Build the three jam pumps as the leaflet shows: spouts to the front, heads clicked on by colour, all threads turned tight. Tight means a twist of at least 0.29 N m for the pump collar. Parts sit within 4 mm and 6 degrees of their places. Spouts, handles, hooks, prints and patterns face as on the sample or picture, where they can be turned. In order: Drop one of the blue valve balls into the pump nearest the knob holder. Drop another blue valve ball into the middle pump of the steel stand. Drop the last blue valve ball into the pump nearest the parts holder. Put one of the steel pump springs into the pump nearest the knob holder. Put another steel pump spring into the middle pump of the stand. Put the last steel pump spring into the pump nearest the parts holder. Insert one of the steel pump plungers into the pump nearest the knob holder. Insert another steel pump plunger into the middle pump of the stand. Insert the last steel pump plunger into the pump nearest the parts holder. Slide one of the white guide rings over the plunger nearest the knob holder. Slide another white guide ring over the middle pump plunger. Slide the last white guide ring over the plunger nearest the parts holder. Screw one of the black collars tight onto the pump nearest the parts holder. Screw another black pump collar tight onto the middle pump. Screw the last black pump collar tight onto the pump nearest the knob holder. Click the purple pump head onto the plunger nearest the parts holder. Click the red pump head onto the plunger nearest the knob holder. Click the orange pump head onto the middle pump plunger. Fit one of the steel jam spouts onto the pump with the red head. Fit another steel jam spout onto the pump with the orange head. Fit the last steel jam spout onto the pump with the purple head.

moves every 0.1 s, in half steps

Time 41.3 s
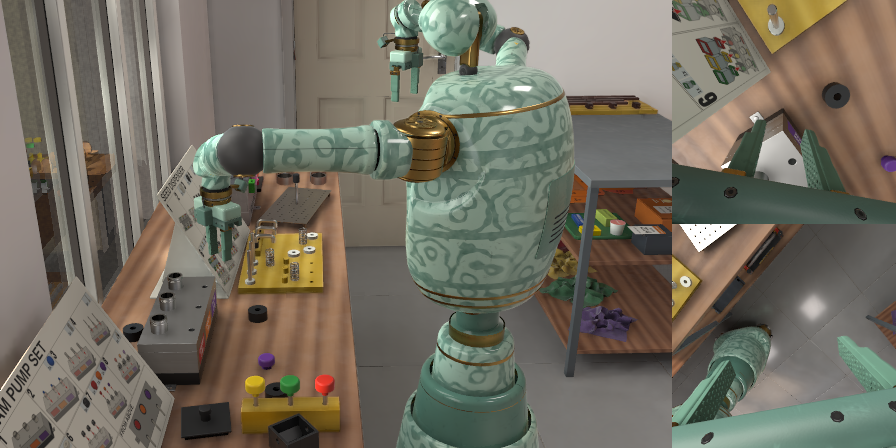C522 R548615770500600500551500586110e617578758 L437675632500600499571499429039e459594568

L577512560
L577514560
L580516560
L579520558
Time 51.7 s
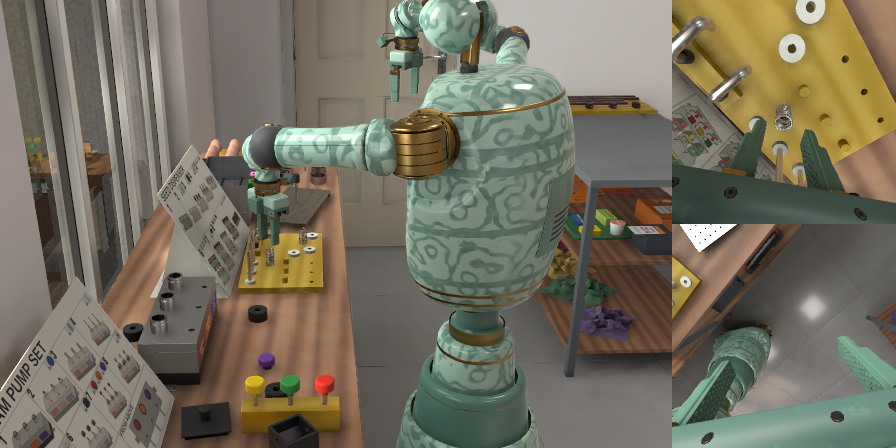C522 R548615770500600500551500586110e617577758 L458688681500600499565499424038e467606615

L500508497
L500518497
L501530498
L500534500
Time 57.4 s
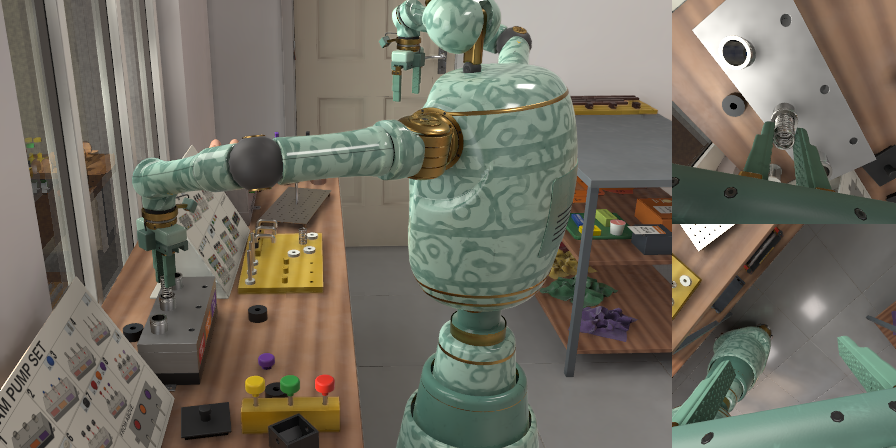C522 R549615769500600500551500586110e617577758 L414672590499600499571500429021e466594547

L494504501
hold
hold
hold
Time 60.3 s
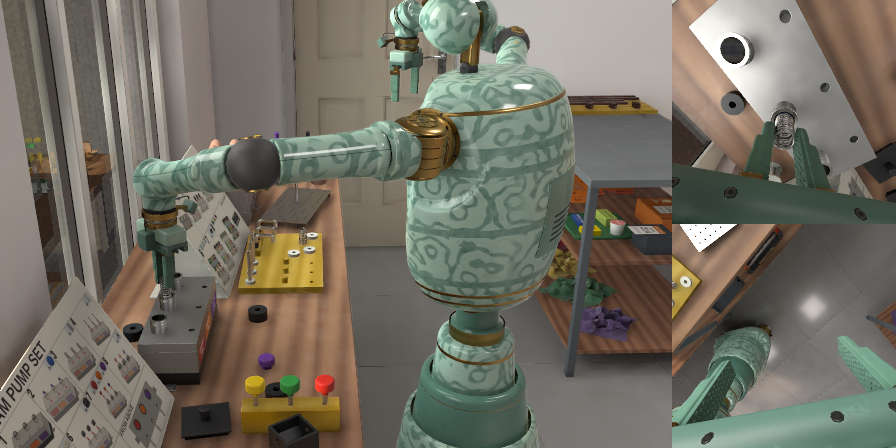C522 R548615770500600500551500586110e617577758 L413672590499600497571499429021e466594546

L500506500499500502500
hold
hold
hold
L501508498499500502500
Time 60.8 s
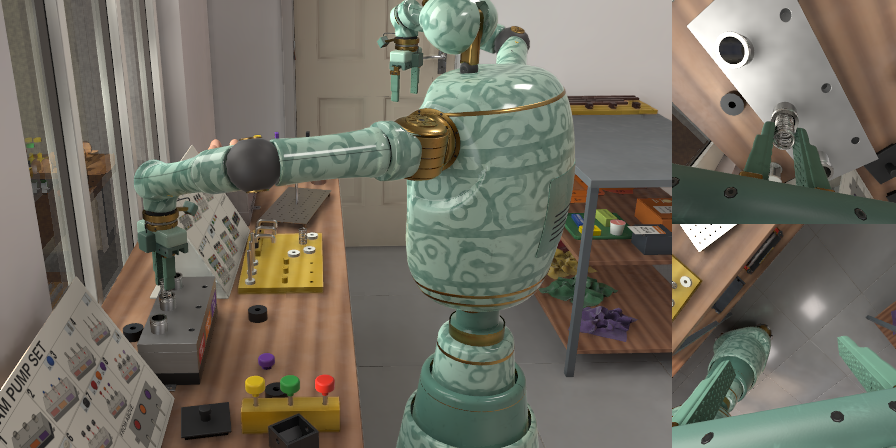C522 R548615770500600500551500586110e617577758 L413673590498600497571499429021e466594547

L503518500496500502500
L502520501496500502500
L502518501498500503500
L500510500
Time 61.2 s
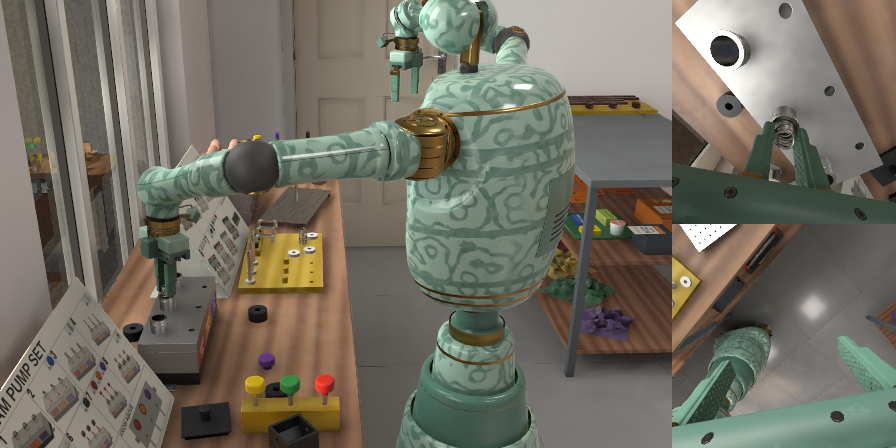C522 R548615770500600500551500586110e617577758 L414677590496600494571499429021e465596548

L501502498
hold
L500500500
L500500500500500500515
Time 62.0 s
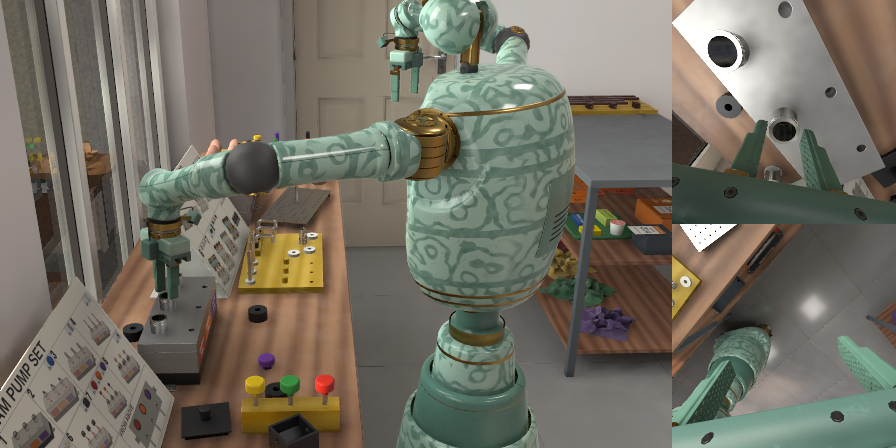C522 R548615770500600500551500586110e617577758 L414678590496600494570499429036e465596548

L500490500500494500500
L502482501503488500500
L503476500505480496500
L503476500506474495500
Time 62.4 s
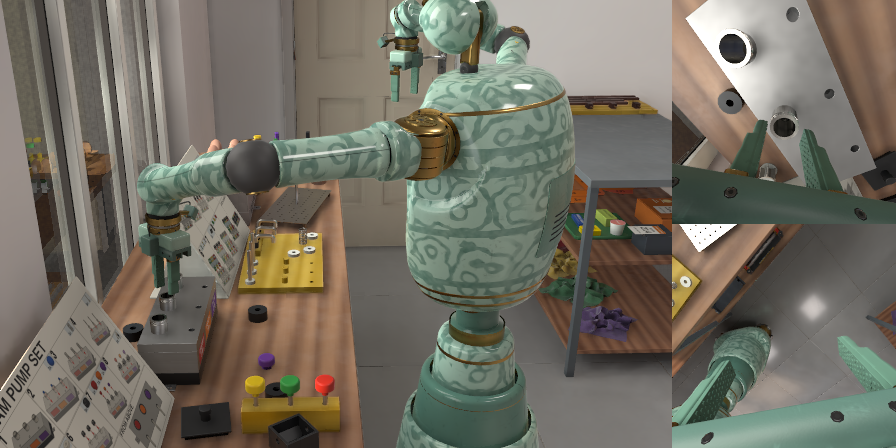C522 R548615770500600500551500586110e617577758 L414674590497600496577499436036e466595547

L502480501506474495500
L502486501505480496500
L502492501502490497500
L502496501501496498500
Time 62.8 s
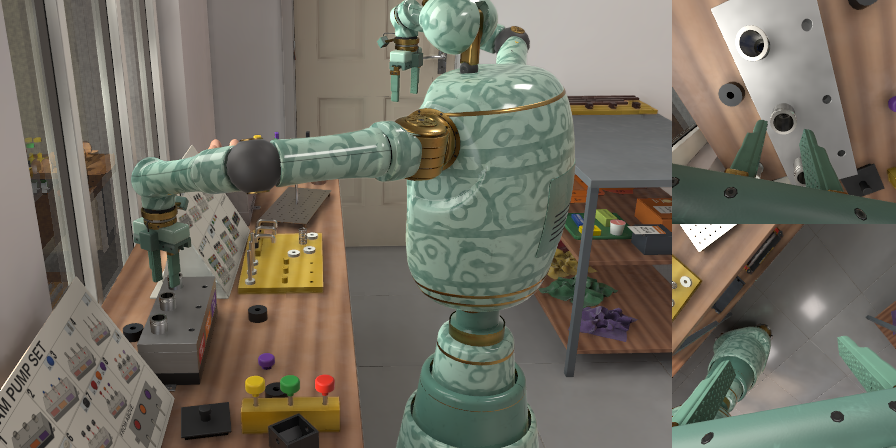C522 R548615770500600500551500586110e617577758 L414671590501600499585499448036e466594546

hold
hold
B500500501
B503495505
B509487513
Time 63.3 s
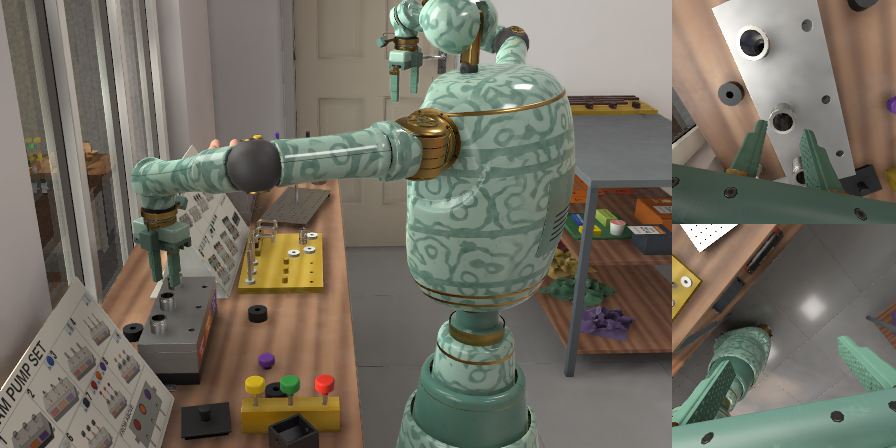C522 R547615770500600500551500586110e616577759 L414671590501600500586499449036e466594546

B515479522
L499500504 B519472529
B522468533
B524466535
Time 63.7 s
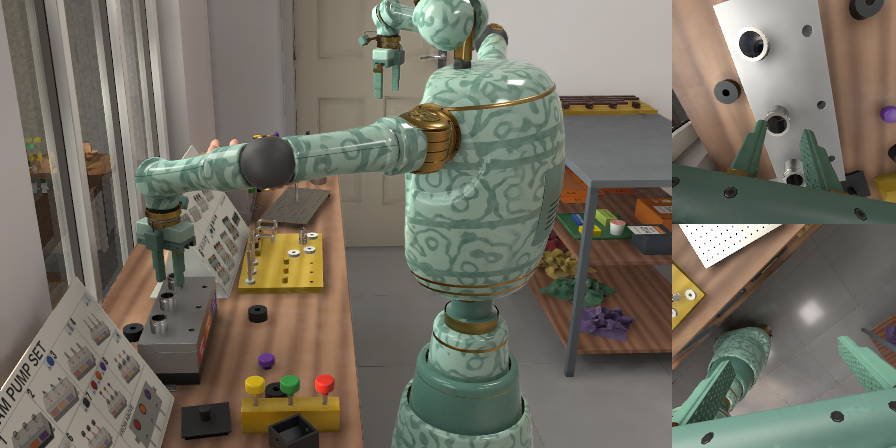C522 R534615781500600500543500590110e604577775 L417671591501600500590499456036e472594551

B524466535
B522469532
B518474526
B513482519
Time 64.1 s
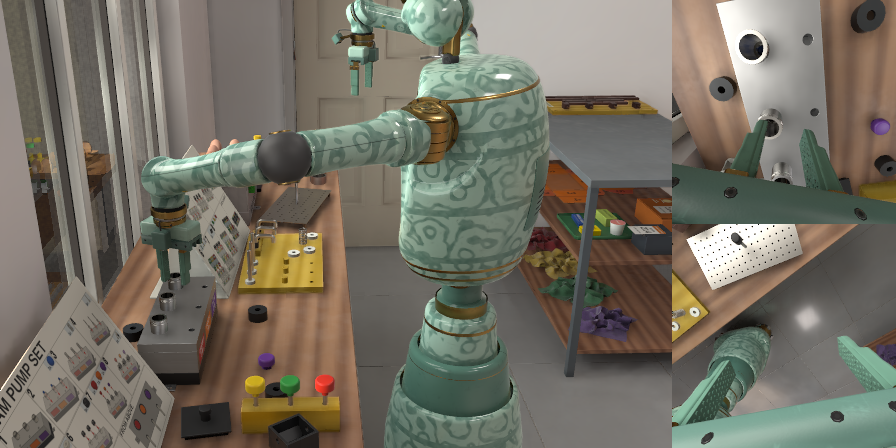C522 R519616792500600500535500594110e587577794 L419671592501600500593499464036e478594558

B507490510
hold
hold
hold
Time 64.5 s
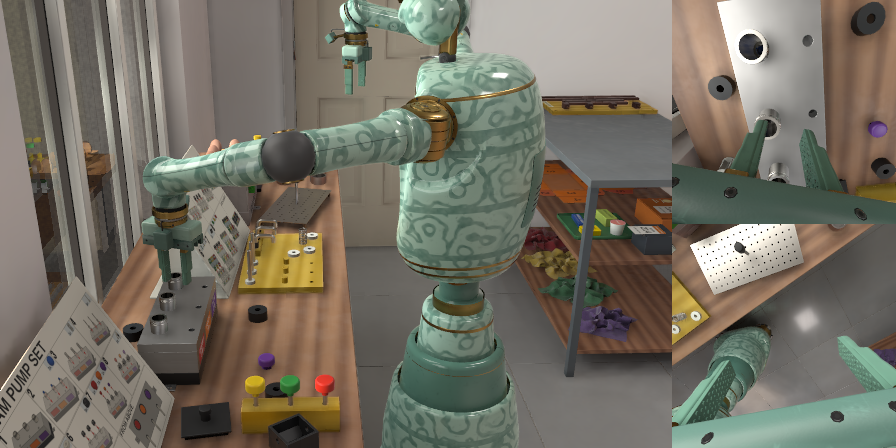C522 R514615794500600500533500595110e584577797 L419671592501600500594499467036e479594559

hold
hold
L506500515500500500503
L518500533
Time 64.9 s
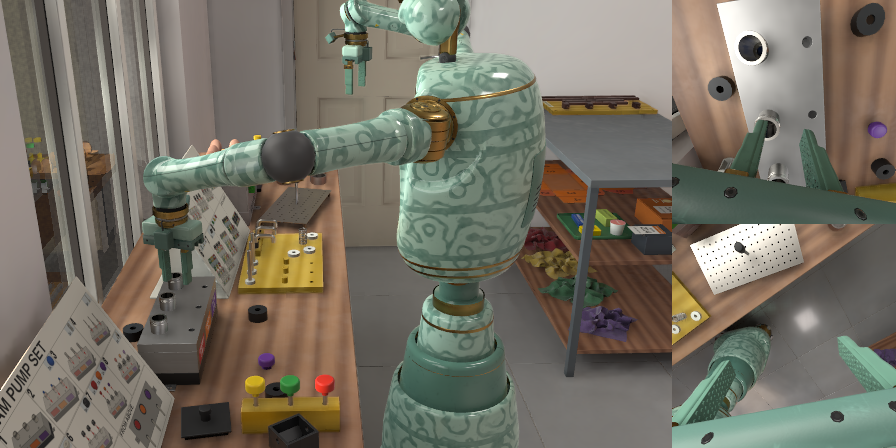C522 R514615795500600500533500595110e584577797 L419671592501600500594499467036e479594559

L529502559
L536504582
L542506594
L544506598
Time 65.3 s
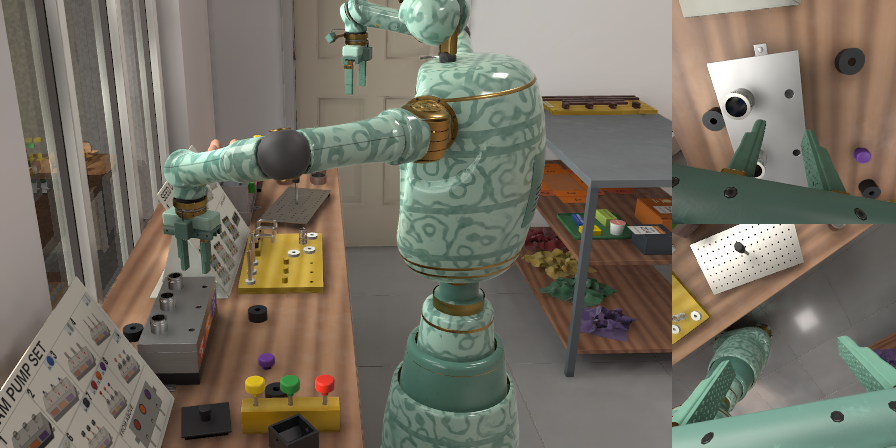C522 R514615795500600500533500594110e584577797 L427672610501600499594499467039e477594563

L544506598
L544506595
L546506596
L544508598
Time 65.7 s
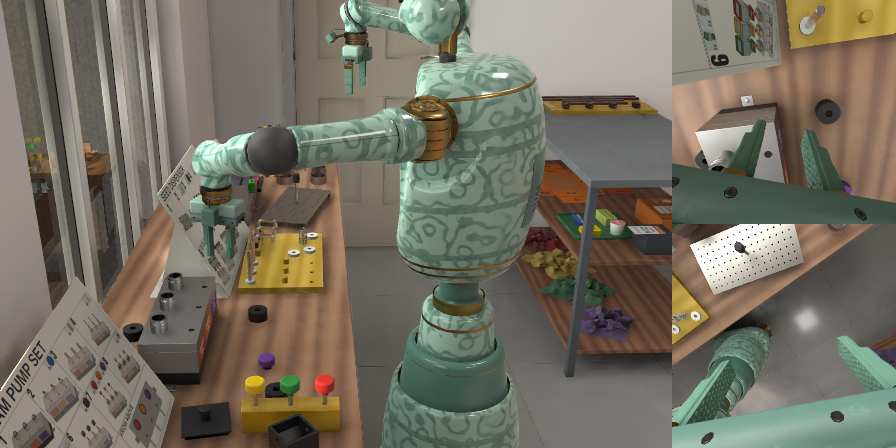C522 R514615794500600500533500595110e584577797 L437674631501600499594499467039e471595572

L543508597
L546508596
L546508596
L546510596
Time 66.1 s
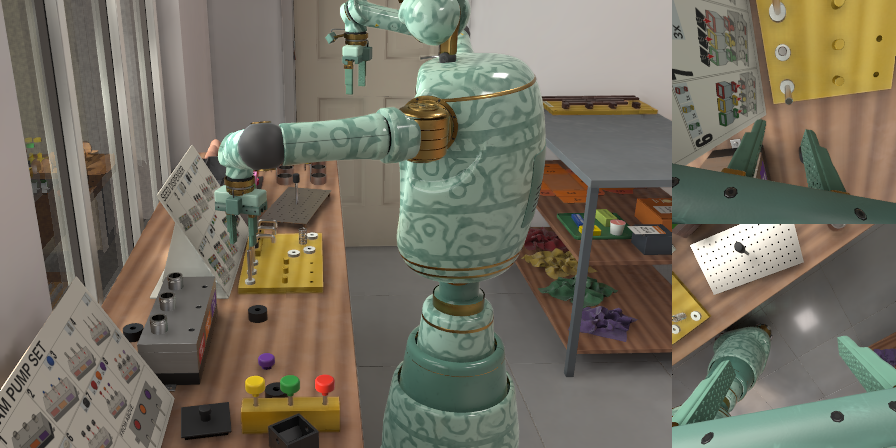C522 R514615794500600500533500595110e584577797 L446676650501600499594499467039e465598587

L546510596
L544510595
L544510595
L543510597
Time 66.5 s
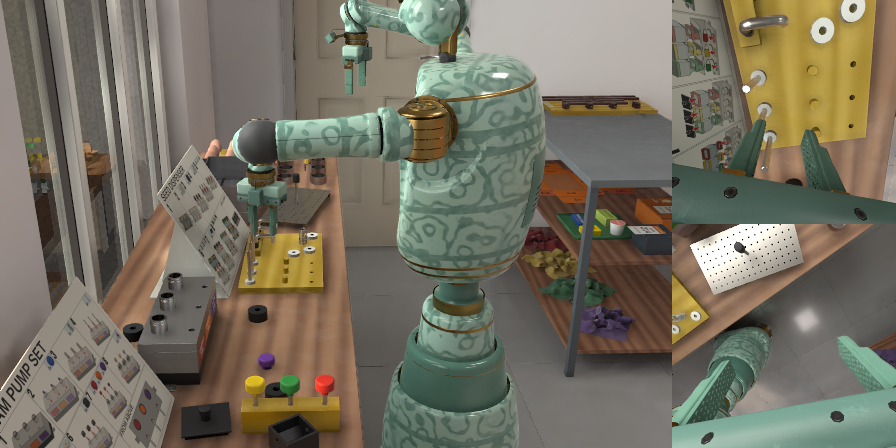C522 R514615794500600500533500595110e584577797 L456678672501600499594499467039e463601606

L544512598
L546512596
L544512595
L544512595
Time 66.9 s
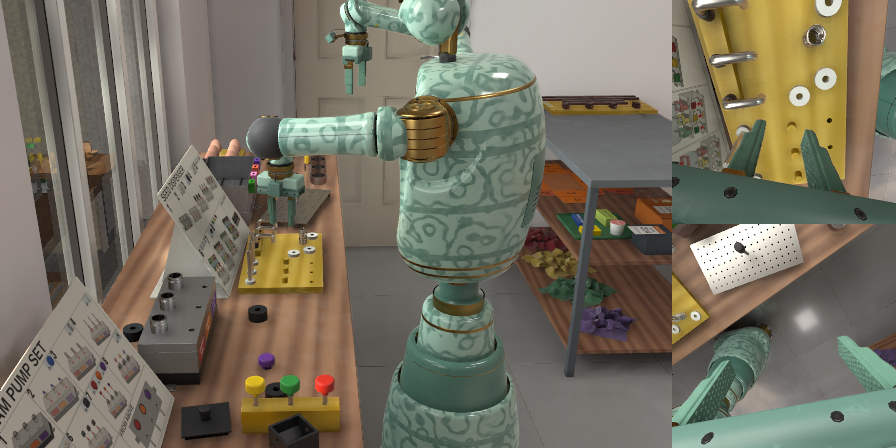C522 R514615795500600500533500595110e584577797 L467682696501600499594499467039e466605627

L544512592
L540512584
L529510564
L519506542
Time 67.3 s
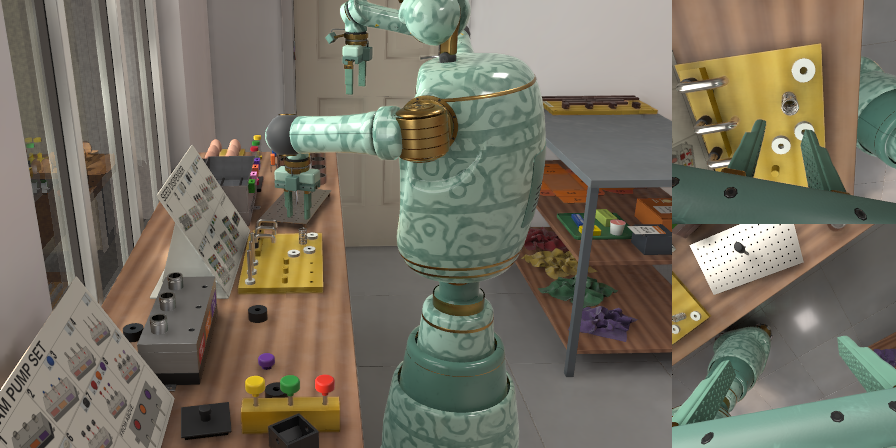C522 R514615795500600500533500595110e584577797 L475684714501600499594499467039e474608645

L508502519
hold
hold
hold
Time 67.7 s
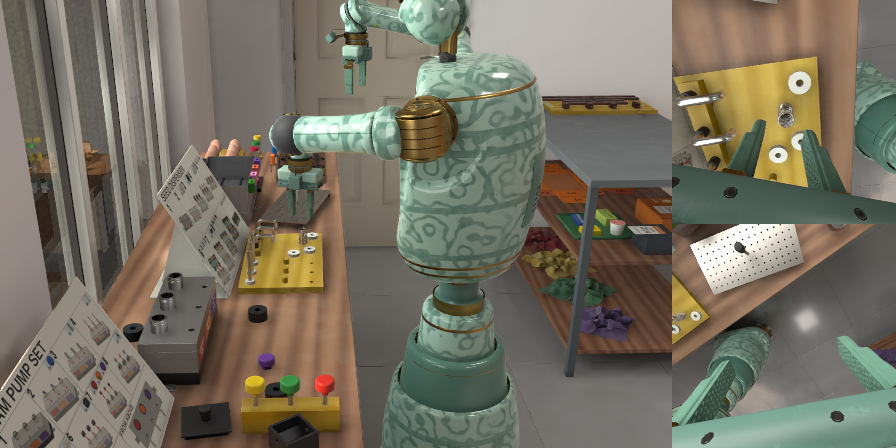C522 R514615794500600500533500595110e584577797 L476685717501600500594499467039e475609648

hold
L501512498
L502526497499500502500
L502540497
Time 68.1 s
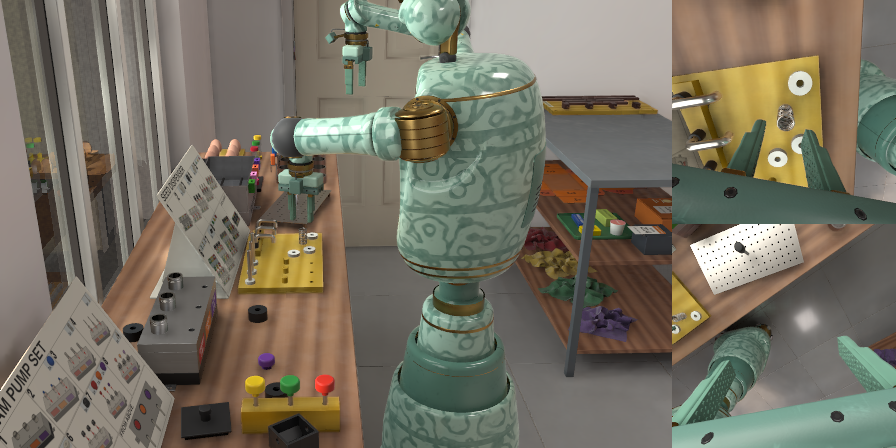C522 R514615795500600500533500595110e584577797 L476687716500600499594499467039e476610648

L502550497
L502544497
L501530498
L503514500
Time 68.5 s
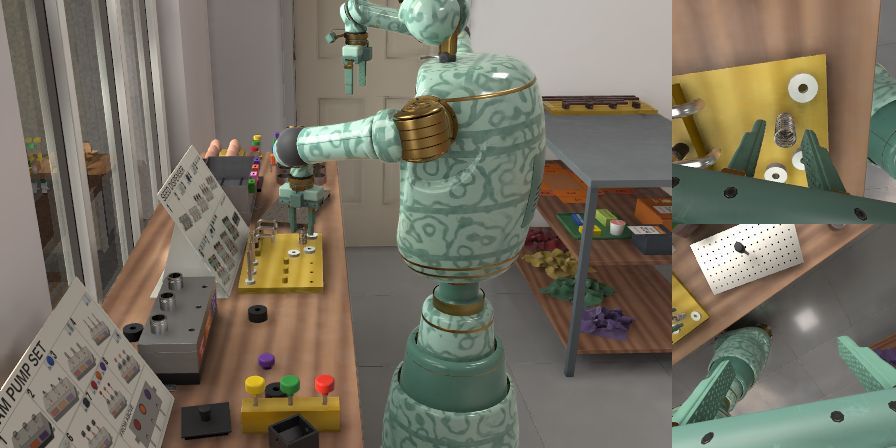C522 R514615795500600500533500595110e584577797 L477697716500600499594499467039e478616649

hold
hold
L498498499500500500461
hold
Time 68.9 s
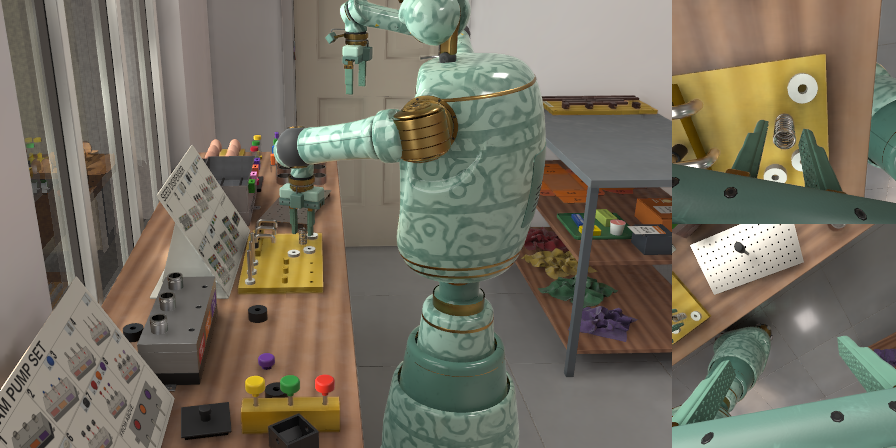C522 R514615795500600500533500595110e584577797 L477697716500600499594500467021e478616649

L500500500
hold
hold
hold
L501486498
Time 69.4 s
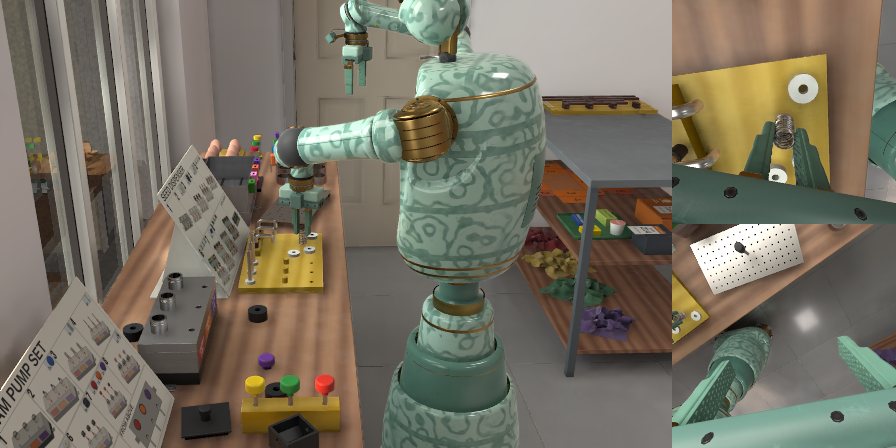C522 R514615795500600500533500595110e584577797 L477697716500600499594500467021e478616649

L498472493
L485456476
L475444457
L464440438
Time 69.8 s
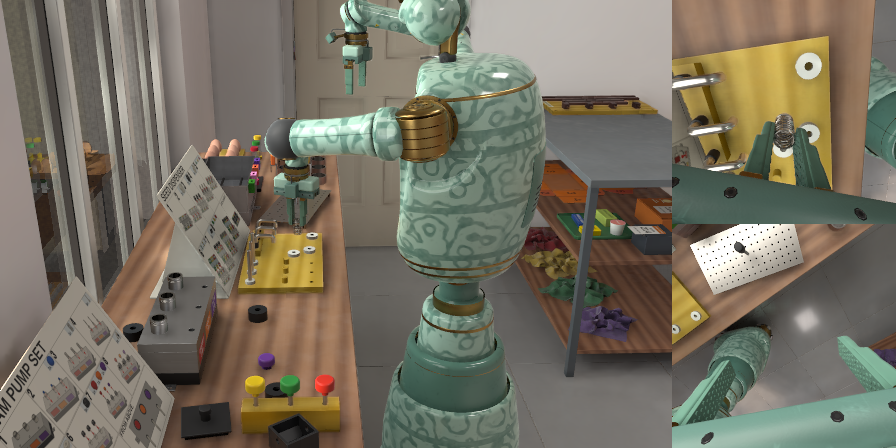C522 R514615795500600500533500595110e584577797 L473687709500600500594500467021e473610643

L457444428
L453448423
L451452419
L450458416
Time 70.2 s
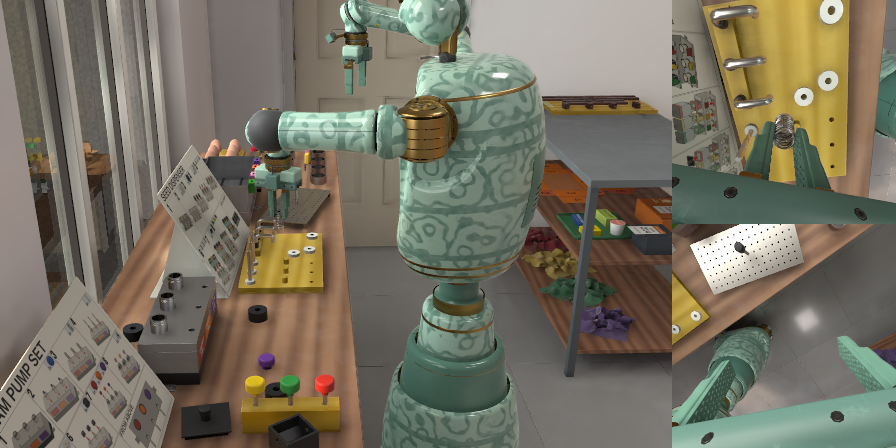C522 R514615795500600500533500595110e584577797 L462676692500600500594500467021e465601626

L449462415
L447464413
L447468413
L447474413
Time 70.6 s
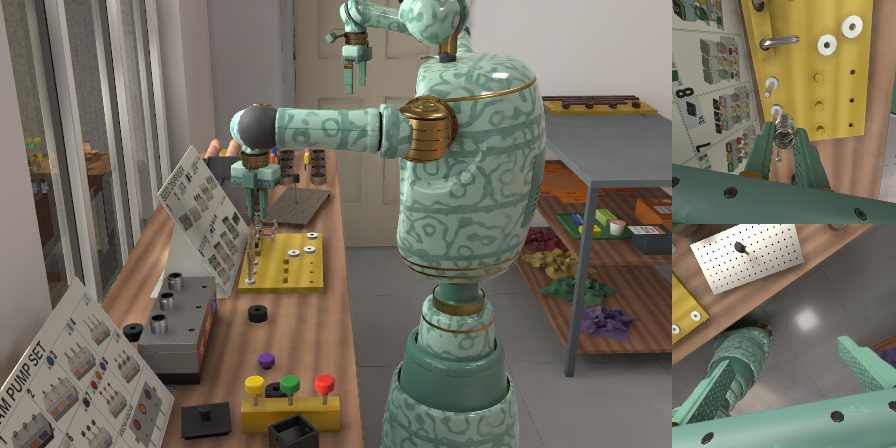C522 R514615795500600500533500595110e584577797 L452669676500600499594500467021e463594608

L447476413
L447478413
L447482413
L446486412
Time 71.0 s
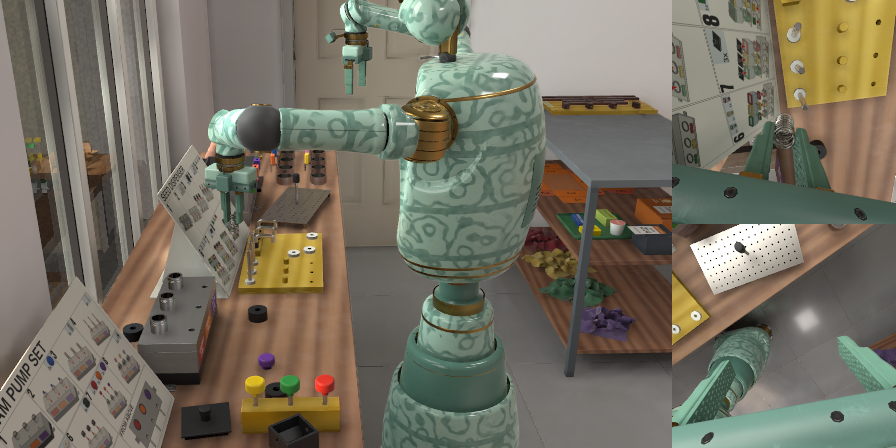C522 R514615794500600500533500595110e584577797 L438664654500600499594499467021e465590592

L446490412
L446492412
L446496412
L447500411
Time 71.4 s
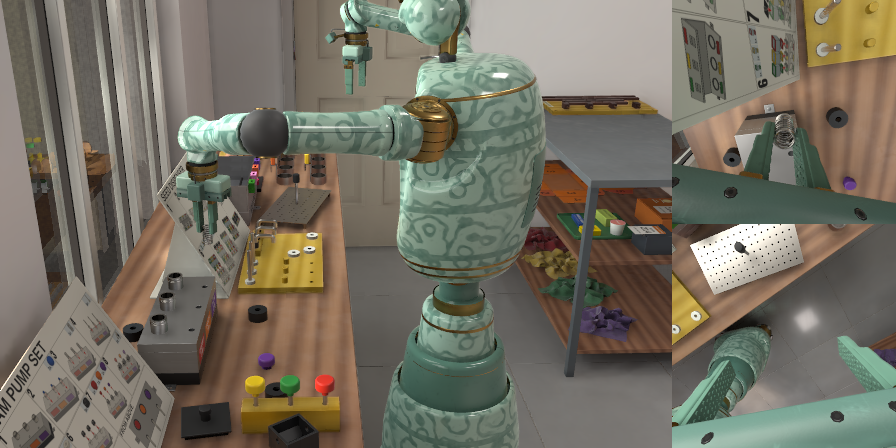C522 R514615794500600500533500595110e584577797 L426663635501600499594499467021e468590581

L447502411
L449506415
L453508423
L463508443
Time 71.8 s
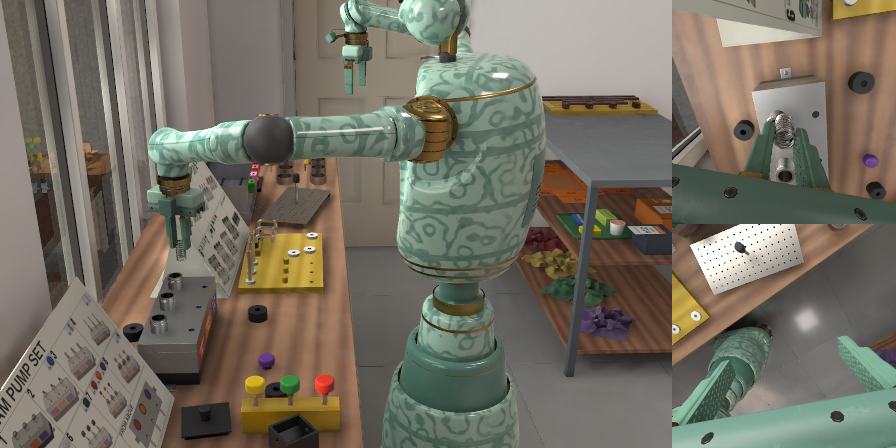C522 R514615794500600500533500595110e584577797 L415665617501600499594499467021e470591575

L476506462
L489502482
hold
hold
hold
